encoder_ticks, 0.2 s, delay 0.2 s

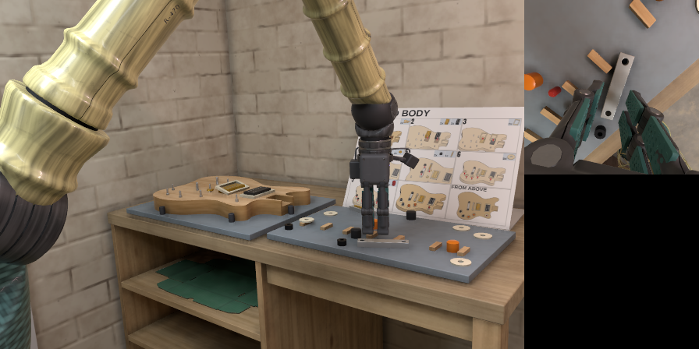R joints 151 27 -11 105 -24 -43 69, 676 -504 948, 1 1 -100, -96 -26 -1, 33. Torso joints 571. Camera -277 -815 1257, 84 51 -20, 50 -86 -6
3770,2350,1920,3238,1772,1559,2838,33,571

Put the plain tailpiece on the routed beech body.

3756,2350,1917,3245,1771,1580,2838,33,571
